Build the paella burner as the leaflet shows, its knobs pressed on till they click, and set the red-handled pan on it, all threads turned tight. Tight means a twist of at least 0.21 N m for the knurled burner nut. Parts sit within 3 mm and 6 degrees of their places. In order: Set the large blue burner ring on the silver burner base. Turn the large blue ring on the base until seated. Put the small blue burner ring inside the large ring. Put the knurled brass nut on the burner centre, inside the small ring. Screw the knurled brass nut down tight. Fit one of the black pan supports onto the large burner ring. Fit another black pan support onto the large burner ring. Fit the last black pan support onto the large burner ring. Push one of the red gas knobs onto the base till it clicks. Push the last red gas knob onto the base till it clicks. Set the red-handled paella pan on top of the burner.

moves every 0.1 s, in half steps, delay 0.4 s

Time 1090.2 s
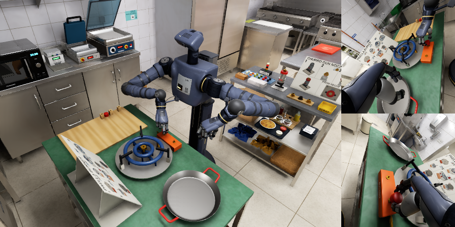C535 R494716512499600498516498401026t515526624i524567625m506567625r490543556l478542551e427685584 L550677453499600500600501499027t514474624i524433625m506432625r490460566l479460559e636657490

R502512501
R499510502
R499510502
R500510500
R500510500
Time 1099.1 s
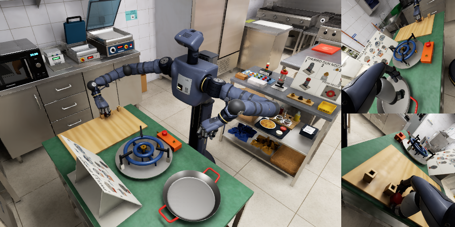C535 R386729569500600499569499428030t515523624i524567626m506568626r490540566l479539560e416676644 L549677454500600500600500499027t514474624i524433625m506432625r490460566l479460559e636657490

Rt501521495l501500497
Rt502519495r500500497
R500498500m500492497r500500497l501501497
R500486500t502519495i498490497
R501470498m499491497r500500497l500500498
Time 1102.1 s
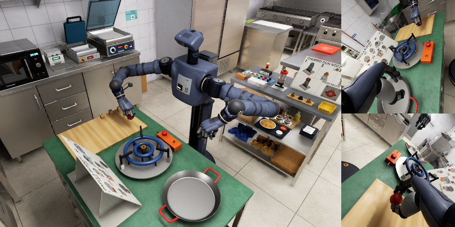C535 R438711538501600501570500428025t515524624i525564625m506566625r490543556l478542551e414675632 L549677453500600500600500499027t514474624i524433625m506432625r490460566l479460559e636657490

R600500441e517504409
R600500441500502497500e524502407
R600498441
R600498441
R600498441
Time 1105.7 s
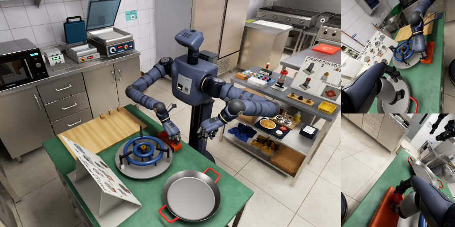C535 R510722495505600502569498428025t516525624i523564625m506565625r490543556l478542551e437682570 L550677454499600500600501499027t514474624i524433625m506432625r490460566l479460559e636657490

R493522500502500501500t498544479i503476491m501483493
R496518499t500544479i495480491m501481491
R496508499
R496500499
R496494499
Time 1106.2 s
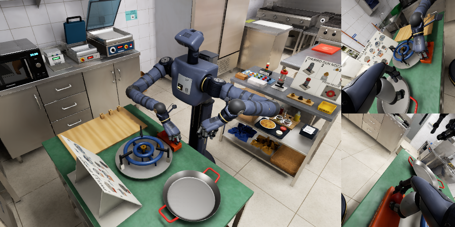C535 R510723495505600501569497428021t522526624i527560624m504563624r490543556l478542551e438683570 L550677454499600500600501499027t514474624i524433625m506432625r490460566l479460559e636657490

R496490499
hold
hold
R499500502500500500500t500542480i493479491m501478489
R499500502
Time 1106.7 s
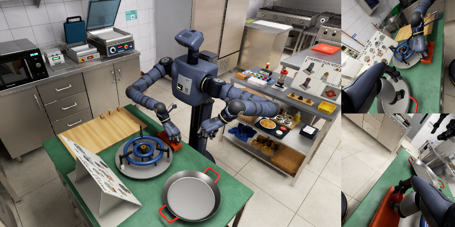C535 R510722495504600502569499428021t522526624i527561625m504564624r490543556l478542551e438683570 L550677453499600500600501499027t514474624i524433625m506432625r490460566l479460559e636657490

hold
hold
hold
Rm494476488
Rt501532488i499483494m495480491
Rt500512497i500494498m498493498
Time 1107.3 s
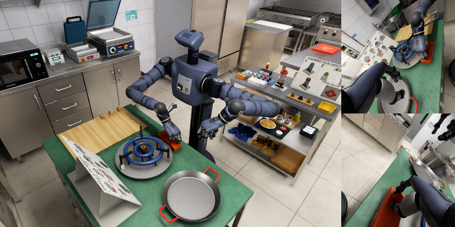C535 R511722496504600502570499428022t520526624i522562625m511565625r490543556l478542551e438683570 L550677453499600500600501499027t514474624i524433625m506432625r490460566l479460559e636657490

Rt500499500i500501500m500501500
Rt500498500i499502500m502502500
Rt500497500i499503500m501503500
Rt500497500i499503500m501503500
Rt497491500i500512500m500508500r500498504l501498502
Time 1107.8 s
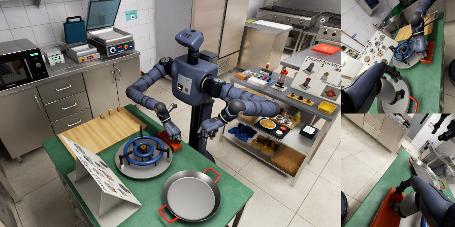C535 R511722496504600502570499428024t520525624i522562625m510566625r490543556l478542551e438683570 L550677454499600500600501499027t514474624i524433625m506432625r490460566l479460559e636657490

Rt496493500i500513499m498506500r500499504l500499503
Rt496496500i501509500r500498507l501498506
Rt497500500i501503500m497500500r500500504
R502496501r500500503l500500502
R500474500m498500500r500500502l500500502
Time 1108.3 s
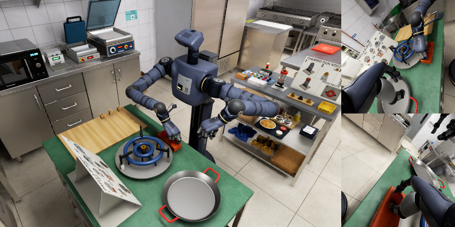C535 R510722496504600502569499428035t520521624i522569626m511572625r490543556l478541552e438683570 L550677454500600500600500499027t514474624i524433625m506432625r490460566l479460559e636657490

R500448497r500500502
R500428497
R500416500r500500501l501500501
R500412500r500499501
R500416500
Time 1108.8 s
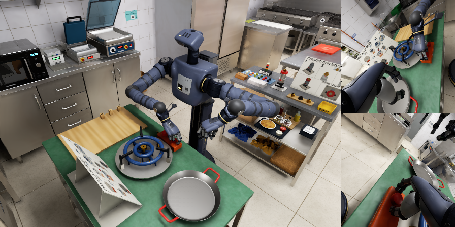C535 R510718495504600502569499428044t516517624i523577625m507576626r490541564l478539558e437680569 L549677453500600500600500499027t514474624i524433625m506432625r490460566l479460559e636657490

R499434502r500499501l500500501
R499454502
R500476500
hold
hold
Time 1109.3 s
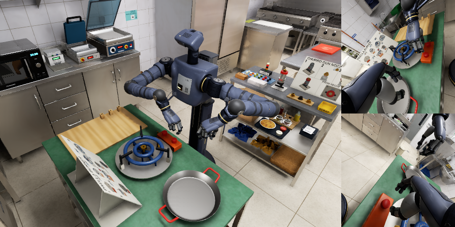C535 R510698495504600502569499428044t516517624i523577625m507576626r490541565l479539559e437671566 L550677454500600500600500499027t514474624i524433625m506432625r490460566l479460559e636657490

hold
hold
hold
R500500503
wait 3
B500500502
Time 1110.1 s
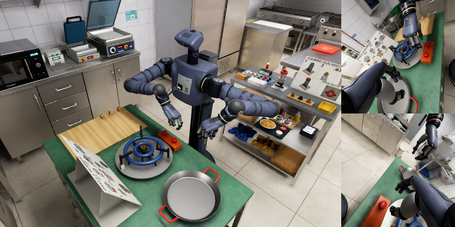C535 R510692495504600502569499428044t516517624i523577625m507576626r490540566l479539560e437667565 L550677454500600500600500499027t514474624i524433625m506432625r490460566l479460559e636657490

B499500507
B498500514
B497500522
R503500500 B497500529
L503500500 B496500536
L503500500 B495500542
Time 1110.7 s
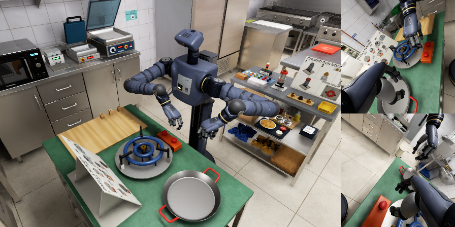C535 R511692495504600502570499428044t516517624i523577625m507576626r490540566l479539560e437667564 L550677454500600500600500500027t514474624i524433625m506432625r490460566l479460559e637657491

R502500501 B494500548
B493500554
B493500560
B492500565
L501500502 B492499570
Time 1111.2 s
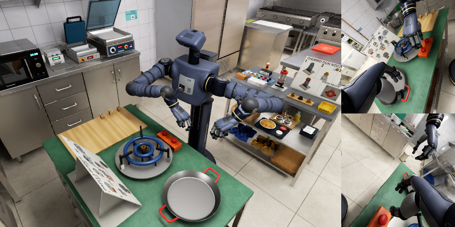C535 R524692493504600503578499437044t516517624i523577625m507576626r490540566l479539560e443667553 L569677456500600500599500511027t514474624i524433625m506432625r490460566l479460559e650657503

B491499573
R501498502 L501498502 B491499576
B490499579
B490499582
B490499583
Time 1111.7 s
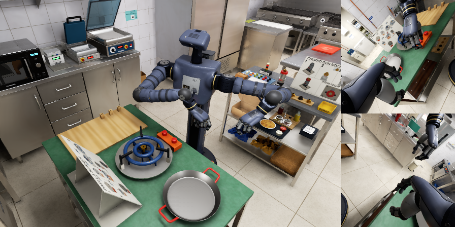C535 R551692494503600504590499457044t516517624i523577625m507576626r490540566l479539560e459667534 L603677469500600500594500534027t514474624i524433625m506432625r490460566l479460559e671657533

R501500502 B490499583
R501500502499498498500 B489499584
B490499584
R498498500500500500500 B490499582
B490499580
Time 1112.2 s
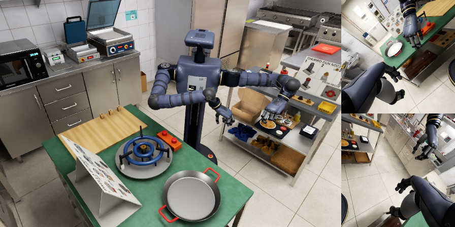C535 R585692504502600504599499485044t516517624i523577625m507576626r490540566l479539560e484667515 L642677496499600500580501560027t514474624i524433625m506432625r490460566l479460559e687657577

R498500500 B490499578
B491499575
B492499571
B492499567
R498500498 B492499563
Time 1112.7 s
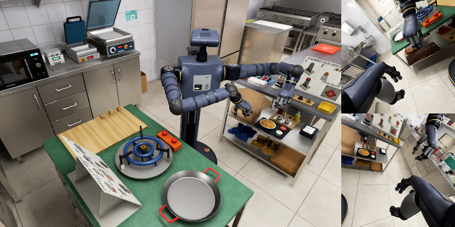C535 R615692525501600505598498517044t516517624i523577625m507576626r490540566l479539560e516667504 L671677535499600500557501582027t514474624i524433625m506432625r490460566l479460559e689657627

B493499557
B494499551
B495499545
R499500497 L499500497 B495499539
L499500497 B496500533
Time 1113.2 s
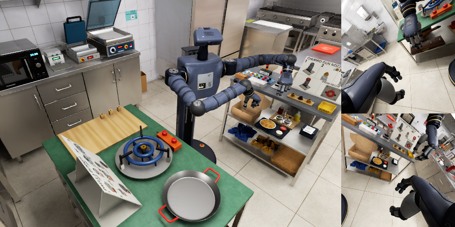C535 R634692550499600505590499543044t516517624i523577625m507576626r490540566l479539560e544667503 L686677574500600500533501594027t514474624i524433625m506432625r490460566l479460559e679657667

R498500499 B497500526
L499500497 B498500519
R499500497 B499500511
R497500496 B501500504
L499500497 B507500501
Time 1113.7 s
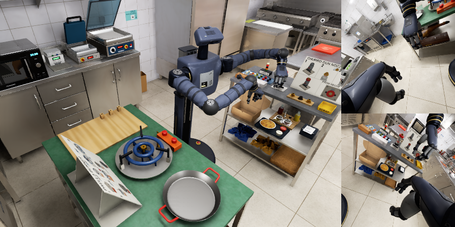C535 R642692567499600504582499557044t516517624i523577625m507576626r490540566l479539560e561667506 L690677599500600499517501598027t514474624i524433625m506432625r490460566l479460559e667657690

B518500500
B530500500
B540500501
B549500502
L502500496 B557500502
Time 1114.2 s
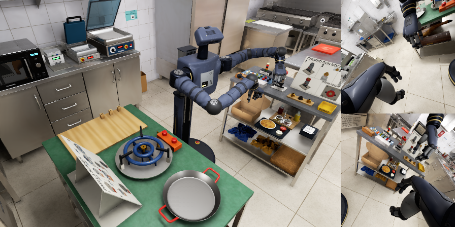C535 R644692570499600504580498560044t516517624i523577625m507576626r490540566l479539560e565667506 L690677604500600499514501599027t514474624i524433625m506432625r490460566l479460559e665657694

B562500501
B564500500
B565500499
B563500499
B558500499
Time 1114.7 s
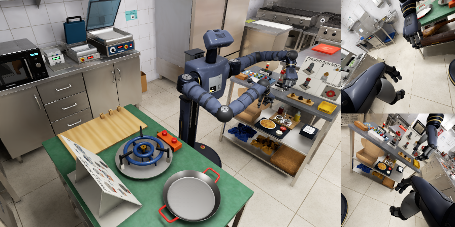C535 R657692551499600504580498560044t516517624i523577625m507576626r490540566l479539560e579667488 L704677585500600499514501599027t514474624i524433625m506432625r490460566l479460559e679657675

B552500499
B544500499
B533500500
B522500500
B510500500
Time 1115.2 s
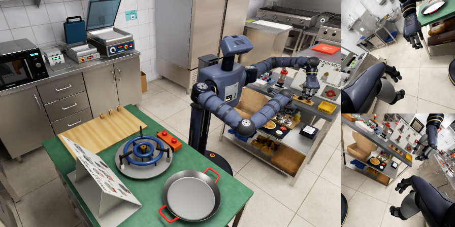C535 R680693521498600505580498560044t516517624i523577625m507576626r490540566l479539560e602668456 L727677555500600500514500599027t514474624i524433625m506432625r490460566l479460559e703657643

B503500496
B500500487
B501500476
R501500494500502500500 B502500467
L499500493 B503500459
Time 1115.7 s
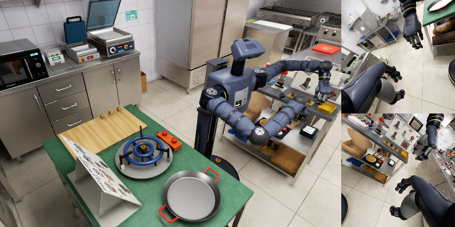C535 R688693510498600505580498560044t516517624i523577625m507576626r490540566l479539560e609668448 L735677544500600500514500599027t514474624i524433625m506432625r490460566l479460559e709657635

L498500495 B503500451
R497500501e495494496 B503500444
B504500438
B504500432
R499500496 B505499427
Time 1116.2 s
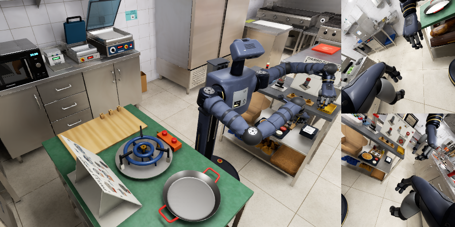C535 R683692501499600505586499551044t516517624i523577625m507576626r490540566l479539560e599667446 L733677531500600500523501597027t514474624i524433625m506432625r490460566l479460559e716657623

L498500498 B505499423
B505499421
B505499420
R498498502 B506499419
B505499420
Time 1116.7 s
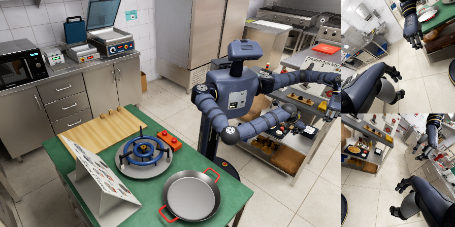C535 R667692479500600504596499529044t516517624i523577625m507576626r490540566l479539560e572666446 L723677496500600500546501589027t514474624i524433625m506432625r490460566l479460559e729657589

B505499422
B505499425
B505499430
B504499436
B503499442
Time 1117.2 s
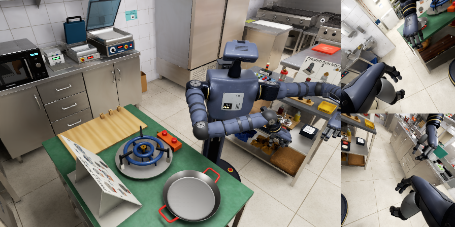C535 R638692456502600504600499496044t516517624i523577625m507576626r490540566l479539560e534666457 L696677453500600500573500569027t514474624i524433625m506432625r490460566l479460559e732657535

B503499448
L502498504 B503499456
R503500501 B502499465
L503500501 B501499474
B501499483
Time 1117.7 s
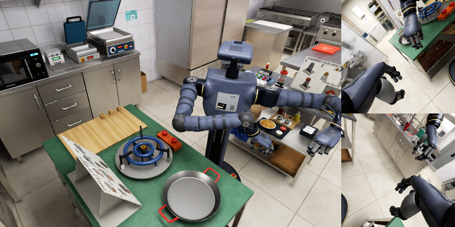C535 R614692446503600504596498474044t516517624i523577625m507576626r490540566l479539560e516666469 L670677431500600500586500551027t514474624i524433625m506432625r490460566l479460559e725657506

L504500502 B500499492
hold
hold
hold
R500500500
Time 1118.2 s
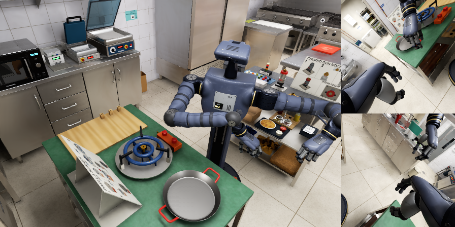C535 R601692444503600503592498462044t516517624i523577625m507576626r490540566l479539560e506666478 L654677421500600500592500539027t514474624i524433625m506432625r490460566l479460559e718657489

hold
hold
hold
R477504486497512499500t499505500i500495500m500494500 L481508504500498500500i500499500m500499500 B500500500
R451510469496528500500 L459516509500496500500
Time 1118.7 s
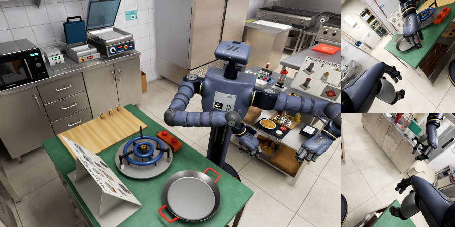C535 R601692444503600503592499462044t516517624i523577625m507576626r490540566l479539560e506666479 L654677421500600500592500539027t514474624i524433625m506432625r490460566l479460559e718657489

R420518452493542500500i500495500m500494500 L434526514500492500500
R401522440490552499500t500504500i500495500m500496500 L416534515500490500500
R394524433490556499500t500504500 L406538519500490500500
R394524433488558500500t501510498i500495499m500494498r500500499l500500499 L405538520500490500500
R396524432488558500500t500502500i500499500m500500499r500501500l501500500 L405540520498488501500
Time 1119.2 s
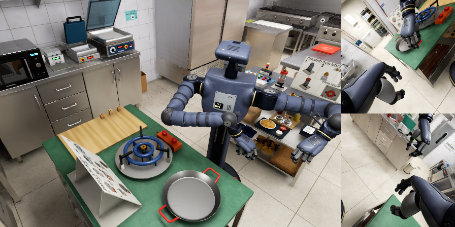C535 R594694439503600501586498449036t515521624i523572625m507571626r490540566l479539560e502667480 L649680423499600500591500541028t514474624i524432625m506432625r490460566l479460559e718657489

R396524432488558500500m500501500r500500501 L404540518498488501500
R394526433489560502500r500500501e478506518 L402540519500490500500
R393526431489560502500 L402540519500490500500
R395524430488560500500 L403540521500488500500e442504418
R396526432488558500500 L405542520501488502500e429504417
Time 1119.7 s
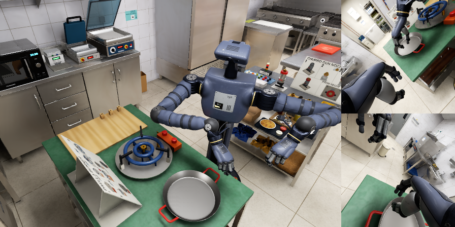C535 R566700420502599489548490413024t515528624i523567625m507566624r490540566l479539559e487670489 L623690428500600500586500551028t514474624i524432625m506431625r490460566l479460559e714656478

R395524430488558500500 L405540520498488501500e420506417
R395524430488560500500 L405540520498488501500
R395524430489560502500 L402538519498488501500
R398524431489558502500e540504474 L404540518500488500500
R400524431488558500500e550500467 L409538520501490502500
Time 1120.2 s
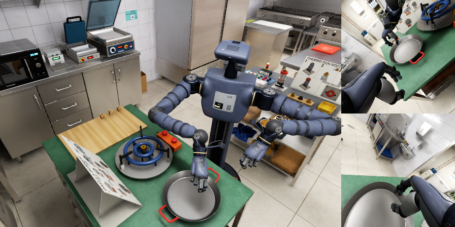C535 R536707402494598481495481402027t515526624i523568625m507568625r490540566l479539560e484673493 L597702433500600501581499559028t514474624i524432625m506431625r490460566l479460559e699657456

R407522435488554500500e562500463 L418534519501490502500
R428518450491544501500e561496466 L438526514498492501500
R452512466494530501500 L459516509498496501500
R478504483497516502500 L480508505500498500500
R495500496
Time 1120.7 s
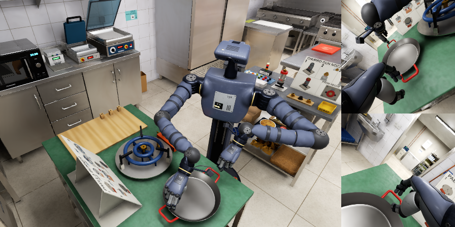C535 R508714383483596478445472421027t515526624i523568625m507568625r490540566l479539560e492676487 L571712438500600501574500567028t514474624i524432625m506431625r490460566l479460559e671662437

R502498499
hold
hold
hold
hold
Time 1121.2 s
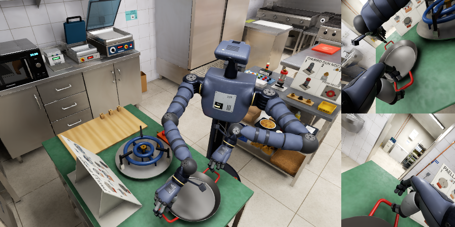C535 R498716376478595478431469434027t515526624i523568625m507568625r490540566l479539560e503675481 L563715440500600500572500570028t514474624i524432625m506431625r490460566l479460559e659665433

hold
R501498502
hold
R500500500
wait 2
R500514500 L500514500
R500530500 L500530500
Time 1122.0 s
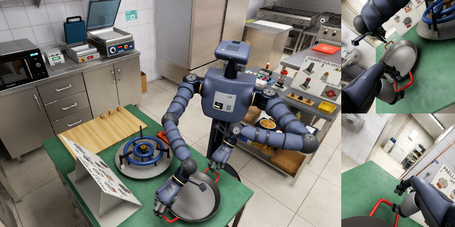C535 R498716376478595478432469434027t515526624i523568625m507568625r490540566l479539560e503675481 L563715440500600500572500570028t514474624i524432625m506431625r490460566l479460559e659665434

R500538500 L500538500
R500538500 L501538497498500501500
R500534500 L502534499
R502528499 L501528502
R500516500 L500516500
hold
